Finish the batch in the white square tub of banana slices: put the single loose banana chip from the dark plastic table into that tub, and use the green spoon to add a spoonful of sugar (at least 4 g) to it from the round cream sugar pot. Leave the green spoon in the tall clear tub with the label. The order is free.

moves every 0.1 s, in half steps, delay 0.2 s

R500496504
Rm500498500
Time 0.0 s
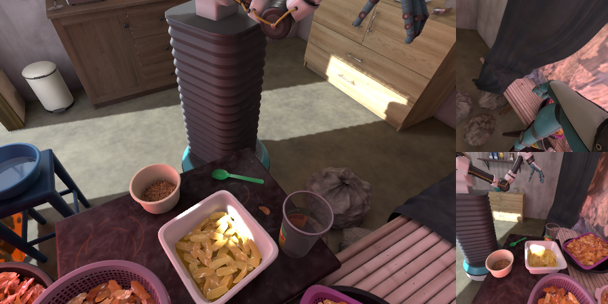C547 R589556397500600500577500437096t515488623i521606624m504606625r487607622l472604602e540568450

Ri498500500m500481499r500489501l500498501
Ri496500500m500456485r500458494l502476507
Ri495500500m502445462r502437467l506446496
Rm502458456r503449447l507439468
Ri498500500m502482468r502476456l505461455
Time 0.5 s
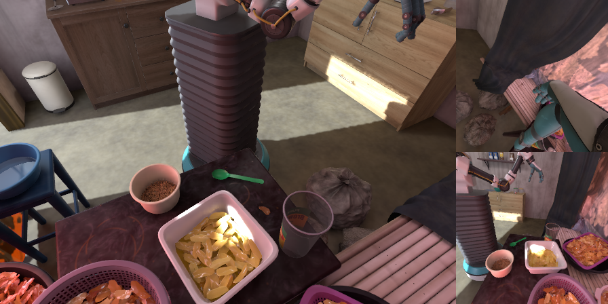C547 R589556397500600501577500437086t515488623i518605624m504573618r487578620l473590608e540568450

Rr501496479l501489465
Rm500499494l500501483
Rt500501500i500499500m500500496r500501495
R494506498500504500500t500511501i500489501l501500497
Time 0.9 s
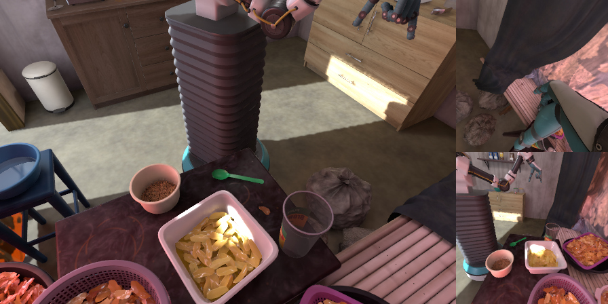C547 R589556397500600500577500437072t515488623i516605624m506544578r490539571l478539564e540568450

R483520491500510500500t500514501i500488501
R469540480500520500500t500514499i499485495
R456560469500528500500t500511493i500486488
R447574461498536500500t500513485i500486483
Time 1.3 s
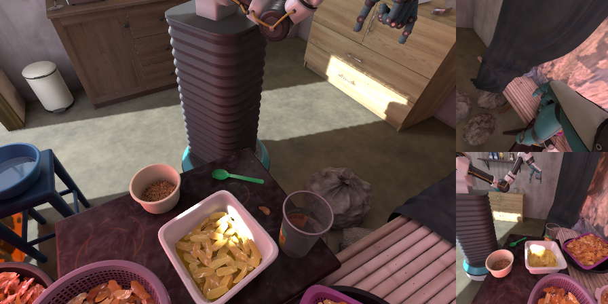C547 R587559396500600501574500433054t515499624i516594625m506544575r490540566l479539560e540569450

R443582460498538500500t500511485i501490488
R441582460500540500500t501511489i501492494
R439582458500540500500t501505495i501497499
R441582458500540500500t500505498i500499499
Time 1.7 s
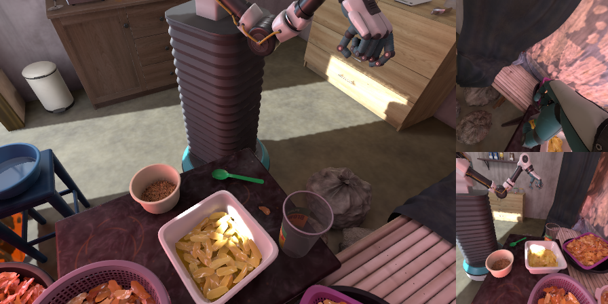C547 R577574387500600500556500417030t516515610i516576608m506544575r490540566l479539560e532581450

R441584458498540502500t500506498i500497498m500500498r500500498l500500498
R441584458500540502500t500501499i500497499m500500499r500500499l500500499
R439584458500540500500t501503499i501494499m500500498r500500498l500500498
R441582458500538500500t501506499i501491498m500500497r500500497l500500497
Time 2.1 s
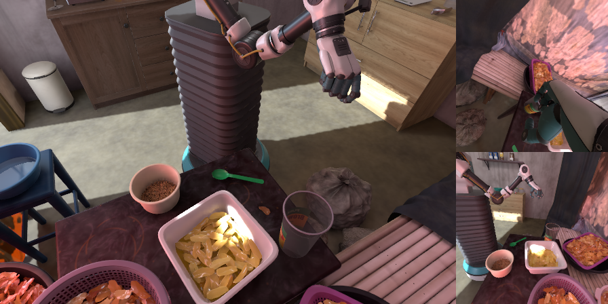C547 R565592378500600500531500405021t516522606i517572607m506544574r490540565l479539559e520592449

R441584458498538500500t500499501i500500501m500500501r500500501l500500501
R441582458498540500500i499505502
R441582458500540500500m500500502r500500502l500500502
R441582456500540500500m500500501r500500501
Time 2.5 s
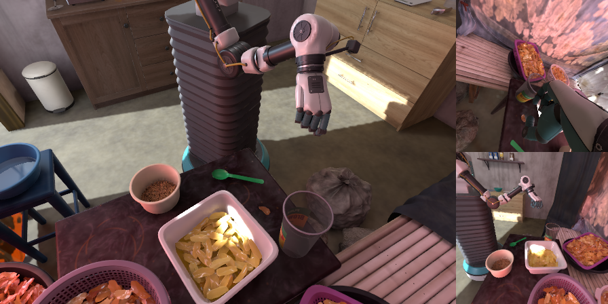C547 R553609369500600500504500400016t517524606i517567606m506544573r490540564l479539558e508599447

R441584456498540502500i500501500
R441582458498540502500
R441582458500540500500
R445580461500536500500
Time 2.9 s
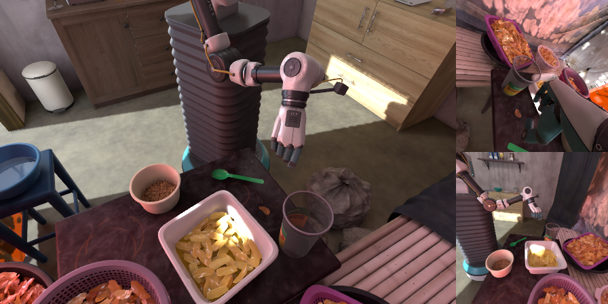C547 R541627360500600500476500403022t516521607i517572608m506544574r490540566l478539559e499602444

R454578467498530500500
R469574480498520500500
R483572491498512500500
R494564498
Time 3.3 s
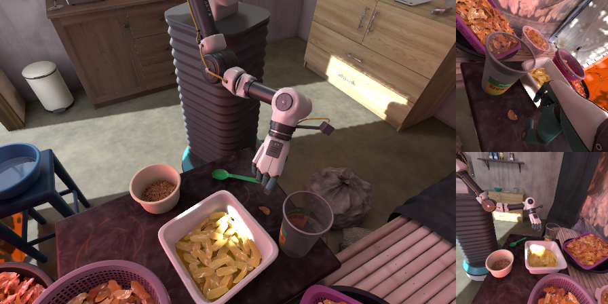C547 R530644352500600500454500411022t516521607i517573608m506544574r490540566l478539559e495601440

R500550502
R500530502
hold
hold
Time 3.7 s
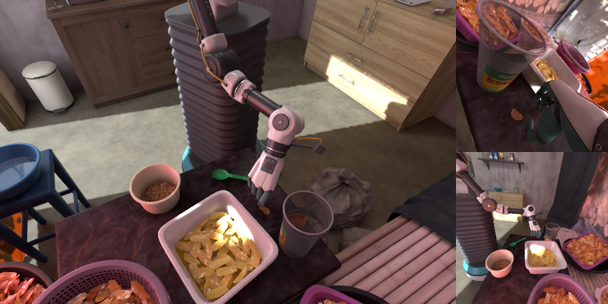C547 R529656351500600500451500413022t516521607i517573608m506544574r490540566l478539559e496601440

hold
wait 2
R500492504
hold
hold
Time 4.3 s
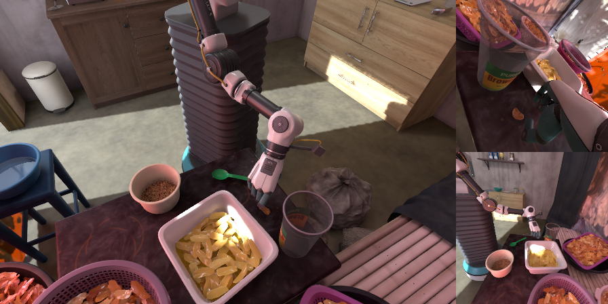C547 R529657351500600500451500413022t516521607i517573608m506544574r490540566l478539559e496601440

hold
R498510504
R498526504
R498538504
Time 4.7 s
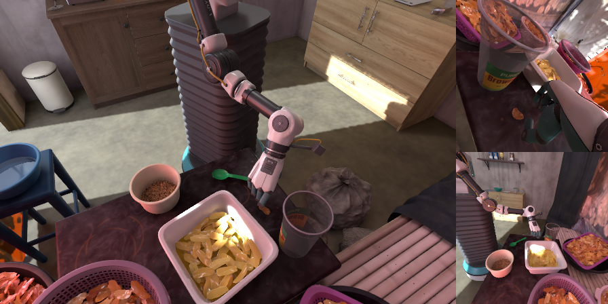C547 R529657351500600500451500413022t516521607i517573608m506544574r490540566l478539559e496601440

R500540502
R500538502
R500532504
R498526504
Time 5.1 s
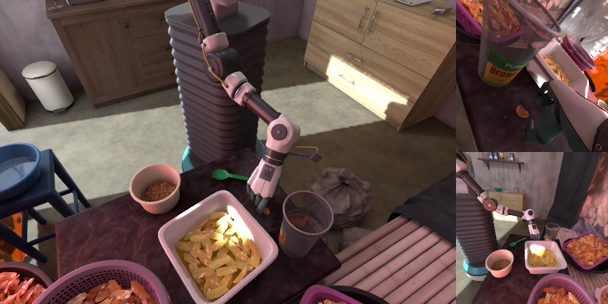C547 R529665351500600500451500413022t516521607i517573608m506544574r490540566l478539559e498600440

R500520502
R500518502
R500518504
R498510504
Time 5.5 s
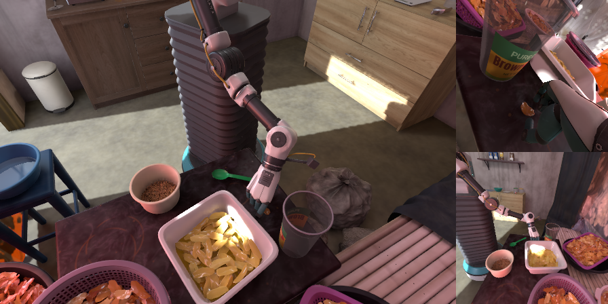C547 R529671351500600500451500413022t516521607i517573608m506544574r490540566l478539559e500599439

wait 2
R498496502
hold
Rt501505500i501495500
R500494500
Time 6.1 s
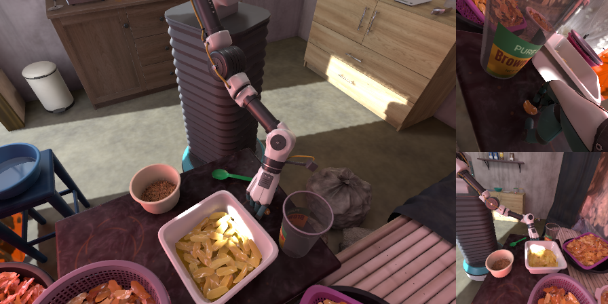C547 R529673351500600500451500413022t516521607i517573608m506544574r490540566l478539559e501598438

Ri500495500
Rt500502500i500495500
Ri500495500
Rt500502500i501495500
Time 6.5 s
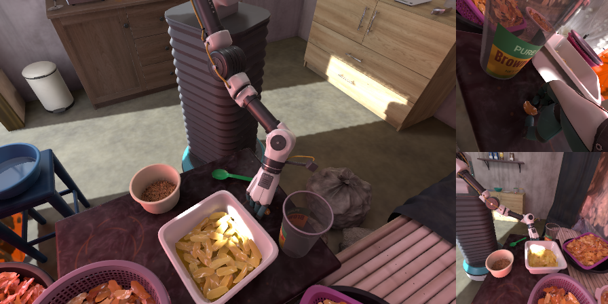C547 R529673351500600500451500413015t517526607i517567608m506544574r490540566l478539559e501598438

Rt500503500i500495500
Rt500504500i500495500
Rt500504500i500495500
Rt501504500i501495500
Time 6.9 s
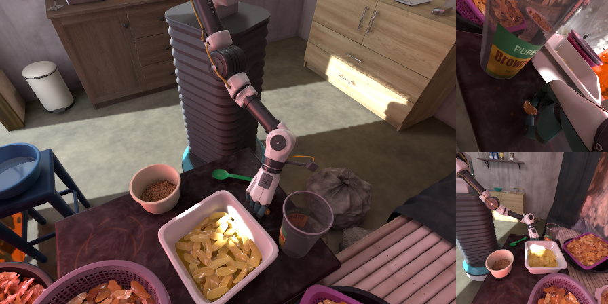C547 R529673351500600500451500413009t517528607i518562608m506544574r490540566l478539559e501598438

Rt500503500i501495500
Rt500503500i501495500
Rt500503499i501495499
Rt500504499i500496499
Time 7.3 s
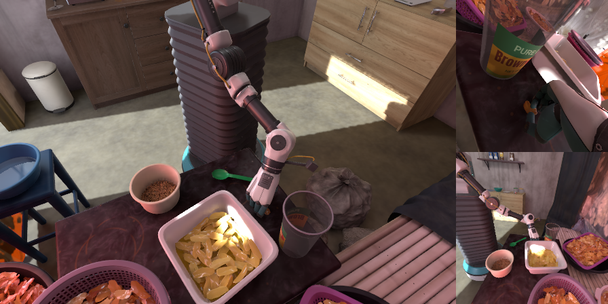C547 R529673351500600500451500413002t518533607i519556608m506544574r490540566l478539559e501598438

hold
Rt500503500
Rt500503500i500499500
Rt500504500
Rt500504500
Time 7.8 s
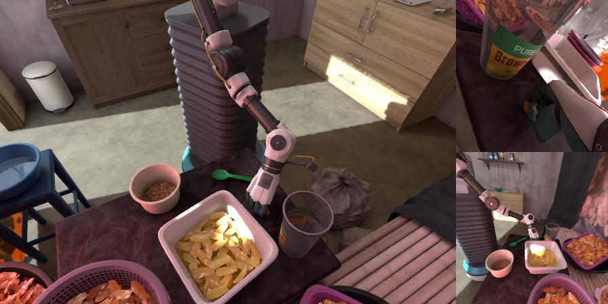C547 R529673351500600500451500413000t518538606i519552608m506544574r490540566l478539559e501598438

Rt500504500
Rt500502499i500497499m500500499r500500499
Ri501496498m500500497r500500497l501500498
hold
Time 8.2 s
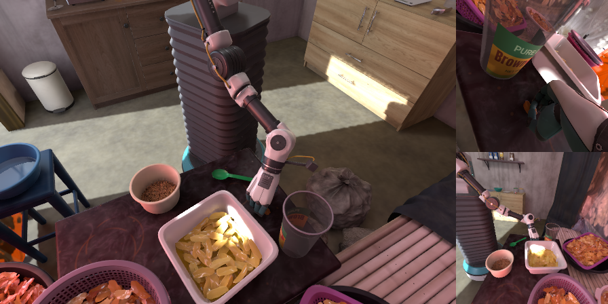C547 R529673351500600500451500413000t517541607i519552608m506544574r490540566l478539559e501598438

Rm500500497r500500497l501500497
Rm500500497r500501498
Rr500501498l500501498
hold
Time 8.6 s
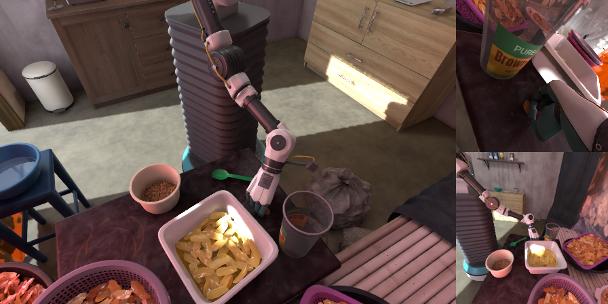C547 R529673351500600500451500413000t517540607i520551608m506544571r490540563l479539557e501598438

Rm500500499
Ri500498499
hold
hold
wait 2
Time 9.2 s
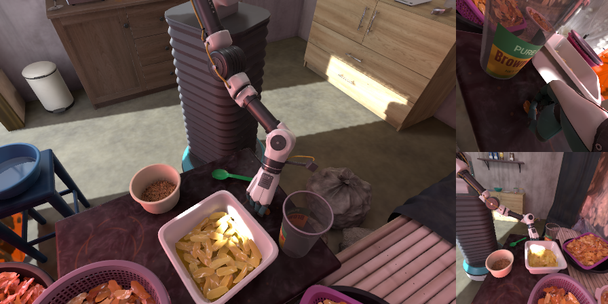C547 R529673351500600500451500413000t517540607i519551608m506544568r490541561l479540555e501598438

hold
Rt501501498i501499498
hold
Rt500501499
hold
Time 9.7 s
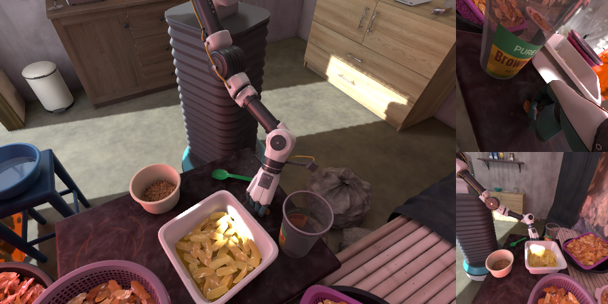C547 R529673351500600500451500413000t518539606i520551607m506544568r490541561l479540555e501598438

hold
R500488502i500498500
R500480504
R500476504
R498476504
R498476502
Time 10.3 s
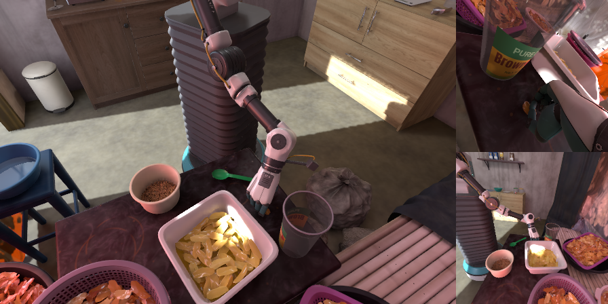C547 R529672351500600500451500413000t517539606i520551608m506544568r490541561l479540555e500598439

R498476502
R500476502
R500474502t501502499
R500468502
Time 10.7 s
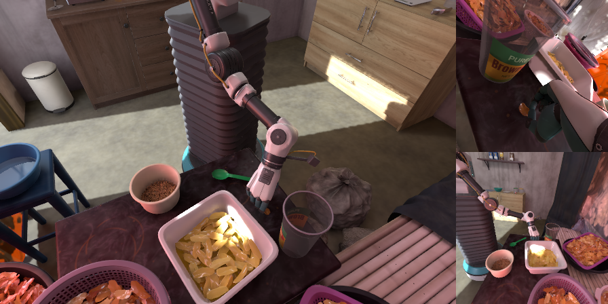C547 R529668351500600500451500413000t517539606i520551608m506544568r490541561l479540555e498600440

R500460502t500502499
R500448502i500498499
R500436502
R500426502
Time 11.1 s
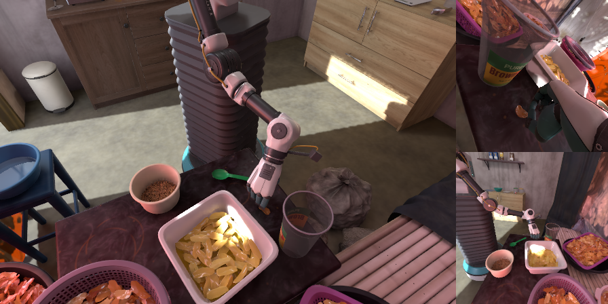C547 R529662351500600500451500413000t518539606i520551608m506544568r490541561l479540555e497601440

R500424502
R500432502
R500450502
R498474504
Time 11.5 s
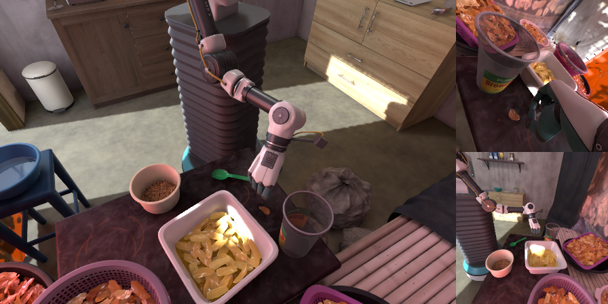C547 R529649351500600500451500413000t517539606i520551608m506544568r490541561l479540555e495601440

R500488502
hold
hold
R500510502t500501500i500501500
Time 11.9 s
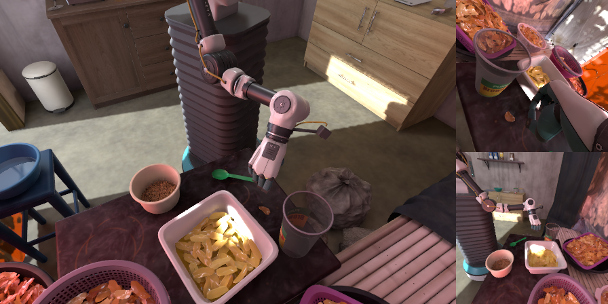C547 R529643351500600500451500413000t517539606i520551608m506544568r490541561l479540555e494601439

R498526502t500493502i499509501m500500502r500500502l500500501
R498542502t500486501i498517500m500500505r500499504l500498503
R498550500t499483500i497519499m500500506r500499505l500499504
R498554500t500489499i498513499r500500502
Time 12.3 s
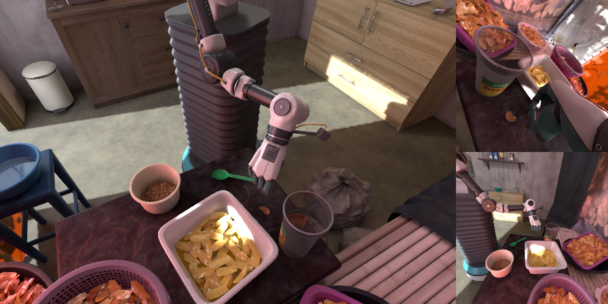C547 R529645351500600500451500413000t517538606i519553608m506544569r490541561l479540555e495601439

R498552500t500494500r500500501
R498546500t500498500
R500542500
R500542502
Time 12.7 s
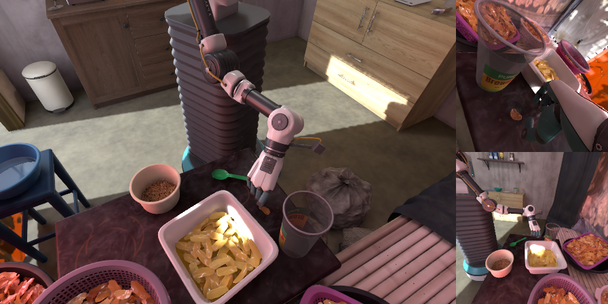C547 R528657351500600500451500413020t517522606i517572607m506544574r490540565l478539559e496601440

R500540504
R498536504
R500530502
R500524502
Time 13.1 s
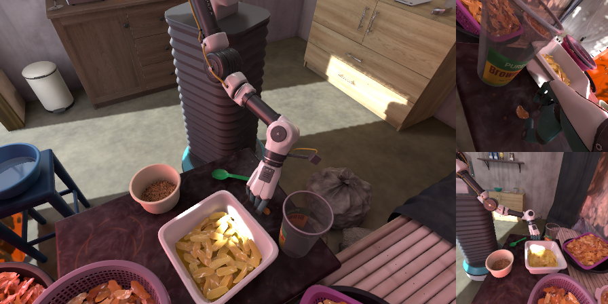C547 R528666351500600500451500413021t517522606i517572607m506544574r490540566l478539559e498599439

R500520502
R498520502
R500516502
hold
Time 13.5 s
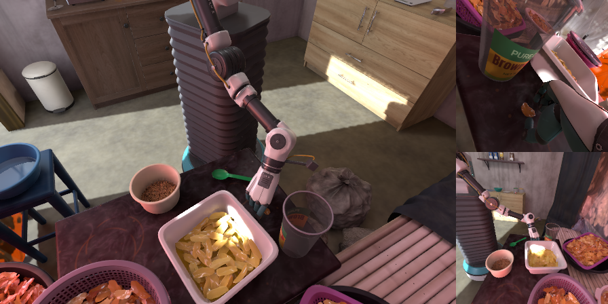C547 R528672351500600500451500413021t517522606i517572607m506544574r490540566l478539559e501598438

R500500504
hold
hold
hold
hold
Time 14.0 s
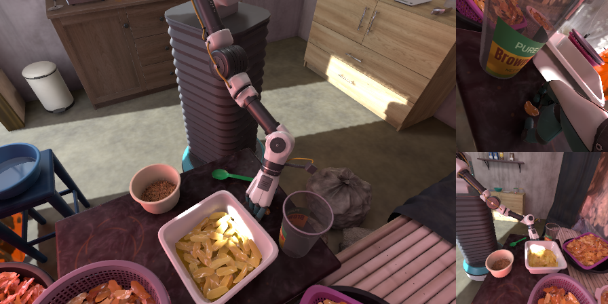C547 R528675351500600500451500413021t517522606i517572607m506544574r490540566l478539559e502596437

R498500502i500501501
R498504502
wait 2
Ri499501501
hold
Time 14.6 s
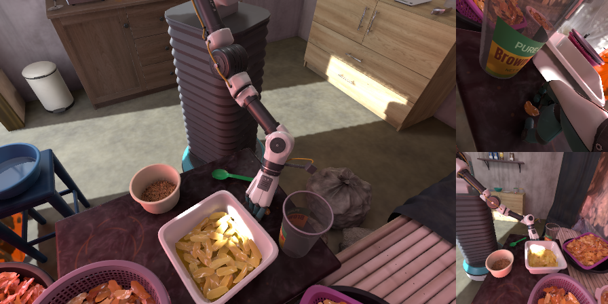C547 R528675350500600499451500413021t517522606i517572607m506544574r490540566l478539559e503596437

Ri499502502
Rt500505500i500496501
R498500502
R498498502t501504500i501496500
R498498502t501502500i501496500
Rt501502500i501496500
Rt500497501i500496501
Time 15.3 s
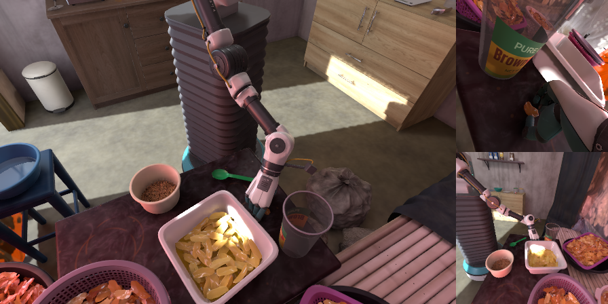C547 R528675350500600500451500413015t517526606i517568607m506544574r490540566l478539559e502596437

Ri500496501
Ri500496501
Ri500495500
Rt500499500i501495500
Ri501495500
